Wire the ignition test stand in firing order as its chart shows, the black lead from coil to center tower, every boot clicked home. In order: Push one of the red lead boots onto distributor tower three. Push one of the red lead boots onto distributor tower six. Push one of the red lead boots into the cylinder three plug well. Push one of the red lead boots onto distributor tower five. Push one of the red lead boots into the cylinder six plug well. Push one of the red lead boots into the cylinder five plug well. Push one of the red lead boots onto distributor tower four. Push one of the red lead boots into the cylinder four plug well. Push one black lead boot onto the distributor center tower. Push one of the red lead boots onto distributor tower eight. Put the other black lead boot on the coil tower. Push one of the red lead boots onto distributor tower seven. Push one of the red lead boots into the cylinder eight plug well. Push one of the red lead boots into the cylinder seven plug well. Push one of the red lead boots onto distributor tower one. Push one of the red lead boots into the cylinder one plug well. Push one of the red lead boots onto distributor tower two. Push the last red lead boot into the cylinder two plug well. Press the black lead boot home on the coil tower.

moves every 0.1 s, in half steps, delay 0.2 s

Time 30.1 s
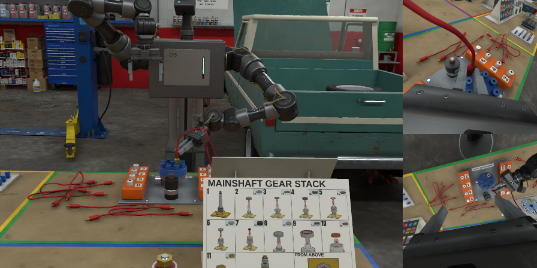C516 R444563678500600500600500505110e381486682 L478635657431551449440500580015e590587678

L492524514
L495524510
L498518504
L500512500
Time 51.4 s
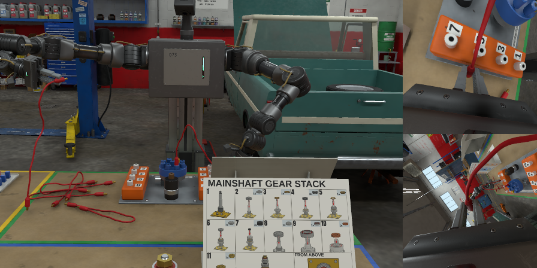C516 R374557624596523483483593531015e337533699 L526662652447584513493480598015e599561673

hold
hold
hold
hold
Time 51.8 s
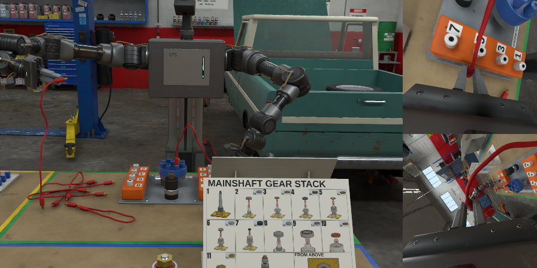C516 R374557624596523483483593531015e337533699 L526662652447584513493480598015e599561673

hold
hold
hold
hold
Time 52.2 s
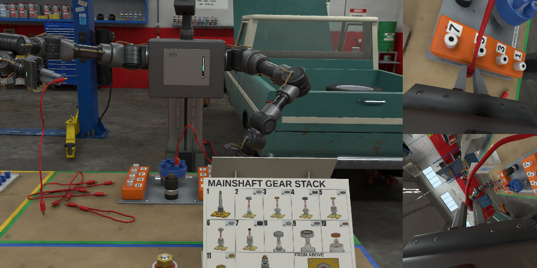C516 R374557624596523483483593531015e337533699 L526662652447584513493480598015e599561673

hold
hold
hold
R501518502 L500496500
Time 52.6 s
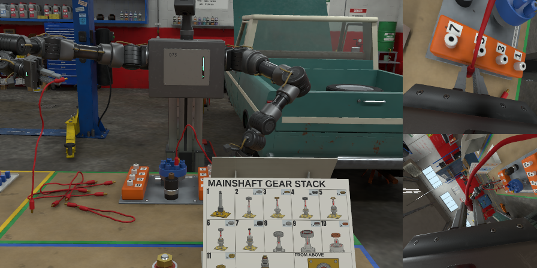C516 R374557624596523483483593531015e337533699 L526662652447584513493480598015e599561673

R503540505 L500490500
R507562512 L501486502
R512576519498500501500 L499486503
R517580532494500501500e472570553 L499486506499498503500
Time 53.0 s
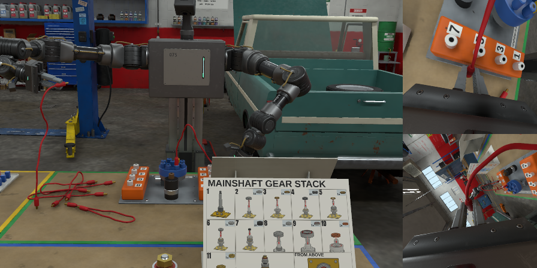C516 R375565625596523483483593531015e335539700 L526660652447584513493480598015e599560673

R525578544488498503500e467564572 L499484506
R533572553478498507500 L500484507498496504500
R541568559464496511500 L501482509496496505500
R548566566450494515500 L500482512494494506500
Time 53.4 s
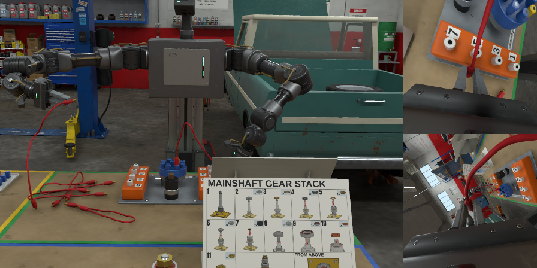C516 R380582633595524483480595523015e329552713 L525657653446583512491481598015e602558675

R556564576441490518500 L498480513495494508500
R566562584434488520500 L499480517494492509500
R574562588431486522500 L498478520490490511500
R579558590432486523500 L496476524490488514500
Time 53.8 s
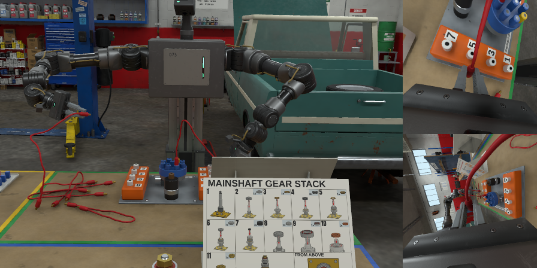C516 R392596648593528478467593481015e325551730 L525653655441581505488484598015e608558679

R583556588433484525500 L495476526491488515500
R584554586431484526500 L496478528489488516500
R587552580434484527500 L495478526488488515500
R590552573435482528500 L493480526488488515500
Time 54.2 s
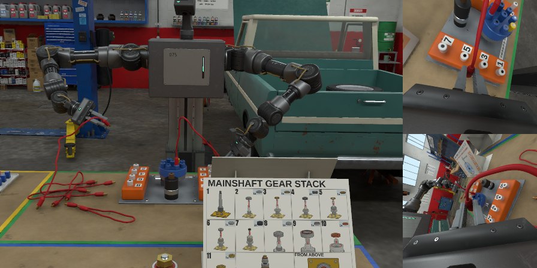C516 R409608667590533472457564437015e324548737 L524648661433574494480491598015e617560688

R595554566435480528500 L490482522489488516500
R599554556440480528500 L489484521491486515500
R600556539451484523500 L490486518491488515500
R596554522464490518500e529600449 L488490515490488514500
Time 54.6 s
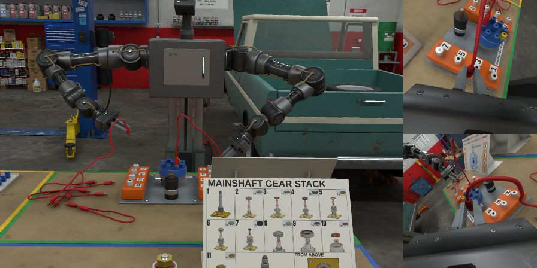C516 R429619681587537468459519411015e325558732 L522644666427566481472496596015e623564697

R585546504481498512500 L485494510491490512500
R574538482494510509500 L484496508493492511500
R570532461504528510500 L483498503494494509500
R570522442507546512500 L482500502494494506500
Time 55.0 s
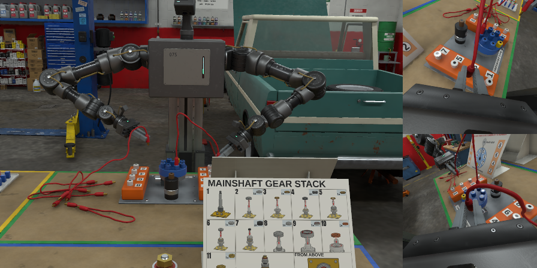C516 R448630682584539463459500409015e333579722 L519643668423558472465499594015e625569702

R564512432507558512500 L483500499496496505500
R554506431507560512500 L483502496498496504500
R537506439508546509500 L486504497e491508489
R527506445505530504500 L489502497498500501500e490504487
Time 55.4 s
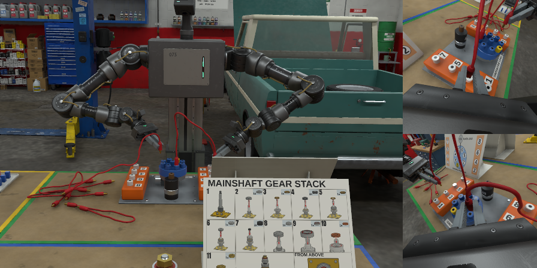C516 R462633668562548438429500430015e353608717 L516643668422554468462500592015e623574702

R519504451501516502500 L489502497
R512504459 L491502496
R504502476 L493502497
hold
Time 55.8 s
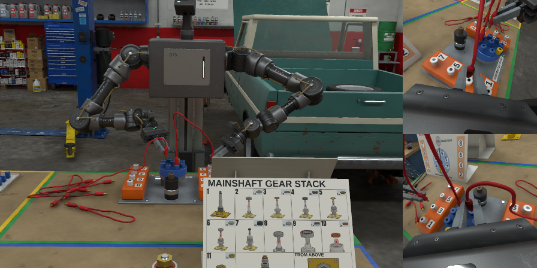C516 R467634658551551431420500441015e366618714 L514643667422554467462501592015e622574700

R500498500
hold
hold
hold
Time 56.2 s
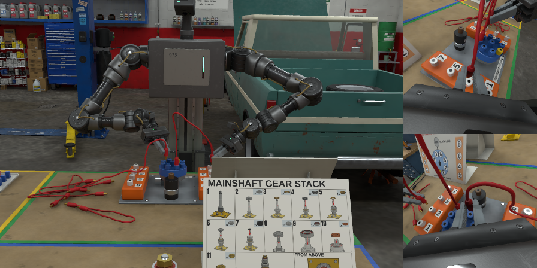C516 R467634657551551431420500440015e365617712 L513644667422554467462501592015e621575699

hold
hold
hold
hold
hold
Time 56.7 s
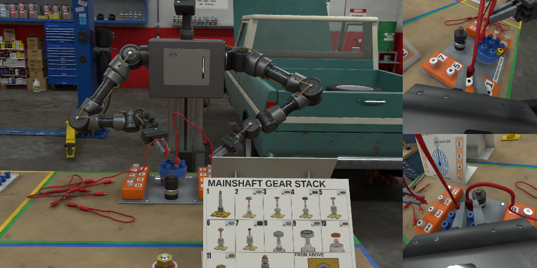C516 R467634657551551431420500440015e365617712 L513644667422554467462501592015e621575699

hold
hold
hold
R509512506 L499510510501500502500
R516524511501498502500 L498522515502500503500
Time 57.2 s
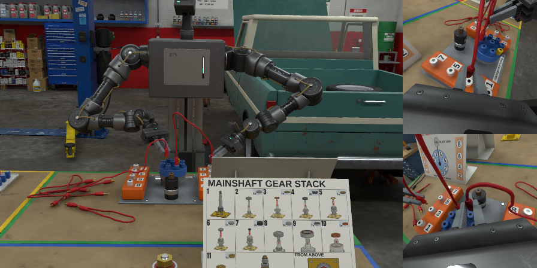C516 R467634657551551431420500440015e365617712 L513644667422554467462501592015e621575699

R512524509 L498524513502500503500
R505518504 L500518504
R500514500e503500501 L500512500
R499512498e502500499 L500510500
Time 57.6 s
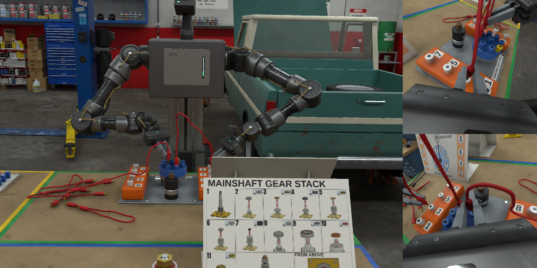C516 R469639659552552432420500440015e368620715 L513648669421553468462499592015e621578701

R499510498e501500502 L500512500
R501512502e502500503 L501514502
R501512502e501500502 L501512502
R500512500e501502502 L498512501
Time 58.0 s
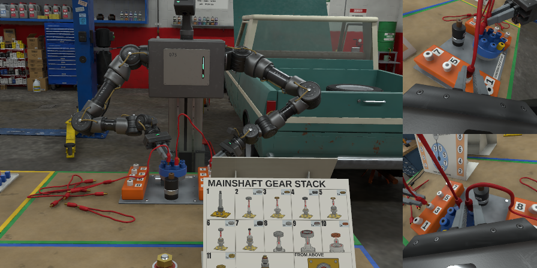C516 R469641659552552432420500440015e368620715 L513651669421553468462499592015e620579701

Re502502499
R503508501
hold
hold
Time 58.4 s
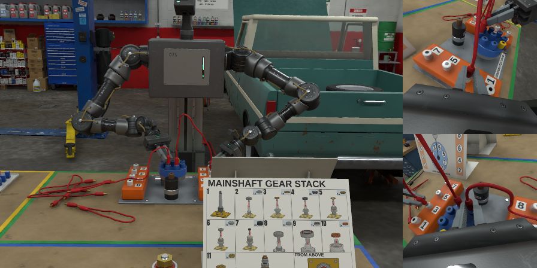C516 R469643659551551431420500440015e368620715 L513652669421552468462499592015e620581701

R503506501 L500508500502502499500
R501514502501500502500 L500514500
R500520500504500502500 L500518500502500496500
R502524499 L500522500
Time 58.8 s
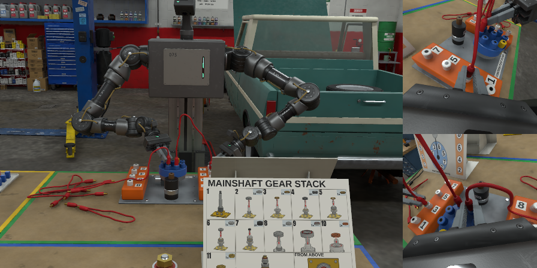C516 R469643659551551431420500440015e368620716 L513653669421552468462499593015e619581700

L500522500
R502518499
L500512500
hold
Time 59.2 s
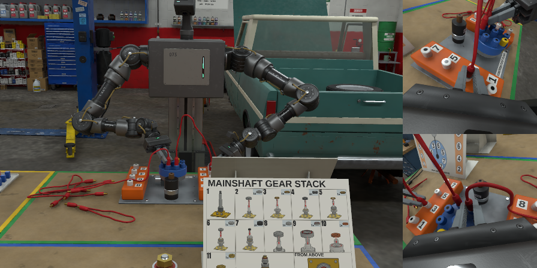C516 R469645659551551431420500440015e368620716 L513654669422553468462500592015e619582700

R500514500 L500510500
R501504502 L500504500502500499500
R501496502501500502500 L500496500
L500494500501500502500
R501494502
hold
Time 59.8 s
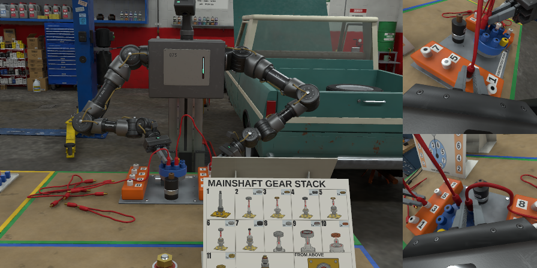C516 R469645658551552431420500440015e368621716 L513654669421553468462499592015e619582700

hold
R501502502 L500502500
R501508502 L500508500
R501506502 L500506500
R501502502502500499510 L500502500502500499510
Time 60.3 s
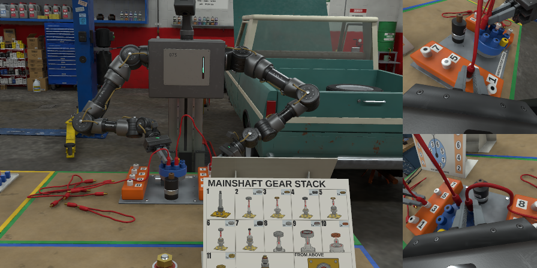C516 R469645658551552431420499440015e368620716 L513654669421553468462499592015e619582701

R501500502502498499507 L500500500502500499507
hold
hold
R498500504 L502500503
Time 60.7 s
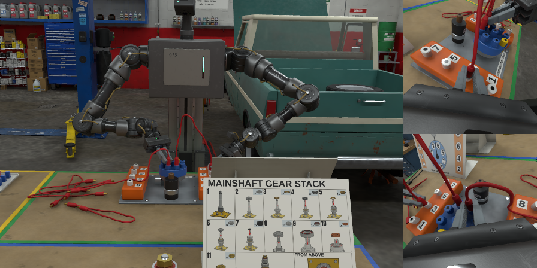C516 R469645658552551431420500440024e368620716 L513654669421553468462499592024e619582701

R490490514 L510490505
R481476526 L522480510
R472466541 L535476514e527468521
R465460550500496500512 L544478517
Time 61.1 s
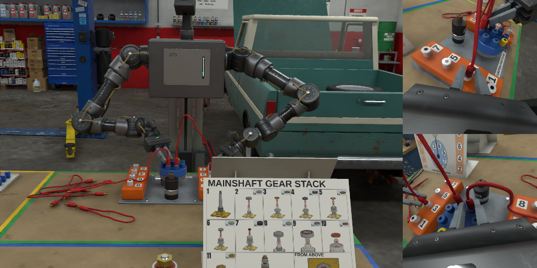C516 R468643660552551432420500440022e366620719 L514653670421553468462499592022e621580702

R462458557495482496500 L550486516502500499500
R459458556492466491500 L554496516508500497512
R451460554488448484500 L557502512518498496500
R445464555488438481500 L557506509531494493500
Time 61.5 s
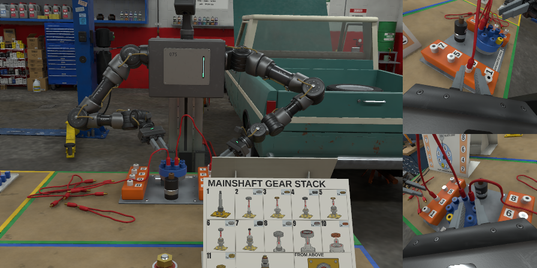C516 R461634671558549435426500433034e351608723 L524649673422554469462498592022e628573709

R439474550491444482500 L557508509543492490500
R441482537493458485500 L557510512551490487500
R434490520495476496500 L560510512553486483500
R424498503498490508500 L560512510553484479500e497458476
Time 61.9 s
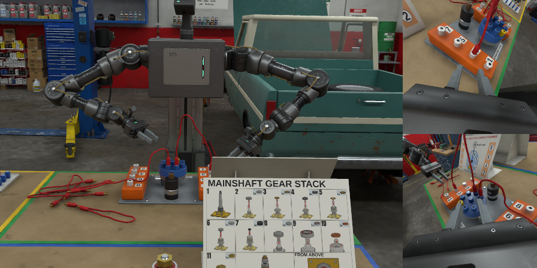C516 R449627682584536459456500410034e332578725 L536650675426564480457478587034e632564711

R403504480499498529500 L560512510553482476500
R389508461499500548500 L557514509552482474500
R386512446500498561500 L557514509550480471500e486484471
R390516437500496568500 L558514511546478469500e483492468
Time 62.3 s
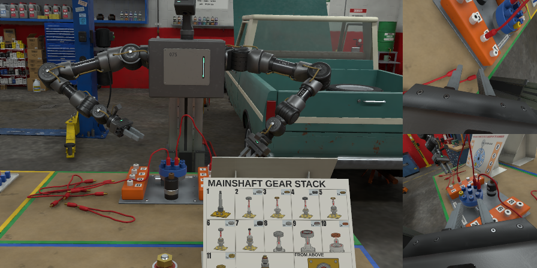C516 R431627681581546464463494407034e326560731 L549652678438578499442455567034e631557707

R395520429503494573500 L557516509545478467500
R398524422506492574500 L555516508544478465500
R402530418508490573500e533530394 L549516507541478463500
R404536414510490574500 L546514506538476460500
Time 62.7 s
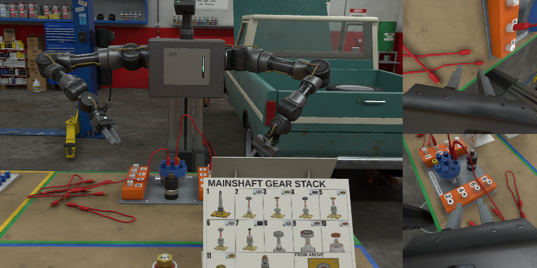C516 R408631668551580467474478406034e326556725 L561655680455587519422451540034e627555700

R409546415515488573500 L542514507536476459500
R421556422519488573500e578520353 L539516506535476457500
R434566432521486572500e600500346 L534516505531478455500
R446570439523486571500e615492351 L531516504527480457500
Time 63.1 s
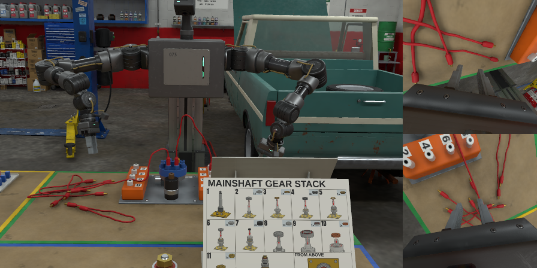C516 R388640650507597478493479403034e338562698 L571658682475589537406469512034e618555689

R461570456521488560500e619500374 L524516504520484464500
R475564471519490549500e613510401 L519518504514488473500
R487552487512494530500e582514439 L515518505508494486500
R497540495504496514500e550508467 L510518505
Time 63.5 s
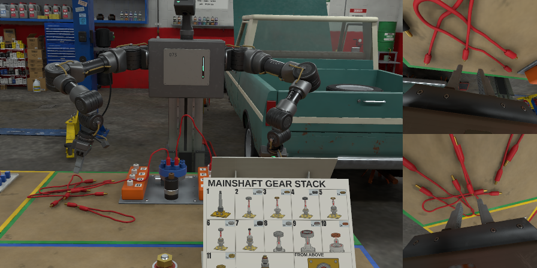C516 R377655639465593493508495400034e361562672 L577662683494586551400496495034e608558680

R499522498500498504500 L503512505499500498500
hold
hold
hold
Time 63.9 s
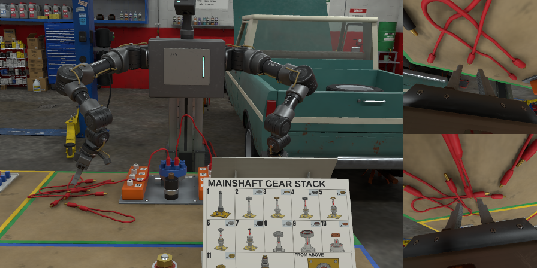C516 R376662638456590495511500401034e367563668 L579665684497585553400500493034e607560679

hold
hold
hold
hold
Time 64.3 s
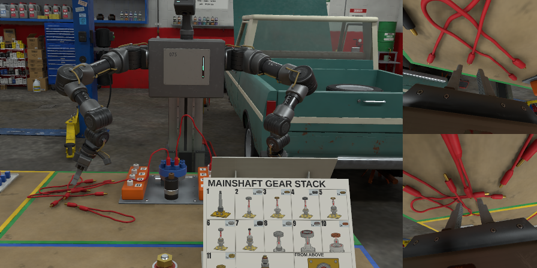C516 R376662638456590495511500401034e367564668 L579665683497585553400500493034e607560679

R500514500501498497500e500500500 L500512504504502500500
R500528500501496494500e500500500 L503526508510504501500
R500536500e503504498 L503536508
R500536500 L501538502
R501530502499500498500 L501532502e492532503
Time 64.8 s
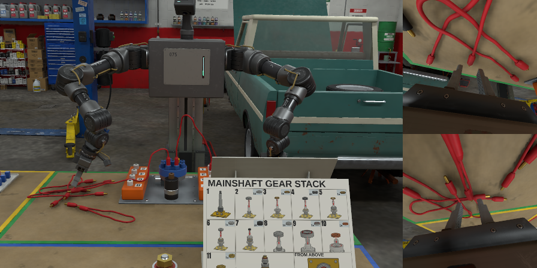C516 R376666638458591495513500401034e368564668 L579669685497583556400500495034e604564677

R501522502 L500522500e496526505
L499512503
L498504501
R499500498
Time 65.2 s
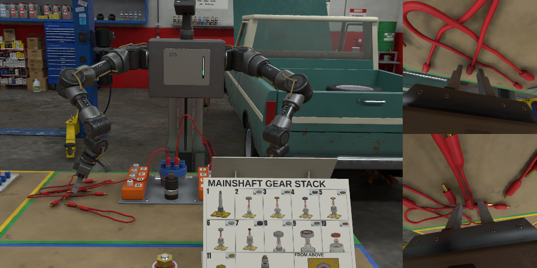C516 R376672638459591495513500401034e369567668 L579675685497582557400500495034e602570678

R500500500500500500466 L500500500500500500466
hold
hold
R500500500 L500500500
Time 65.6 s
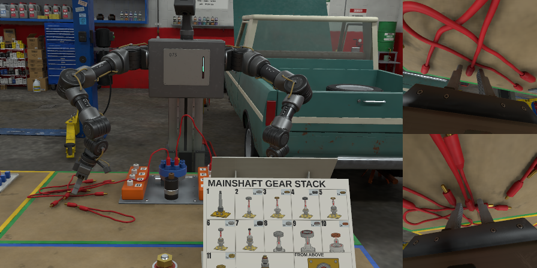C516 R376672638459591495513500401033e369567668 L579675685497583556400500495021e602570678

hold
hold
R500498500 L500498500
R500488500 L500488500
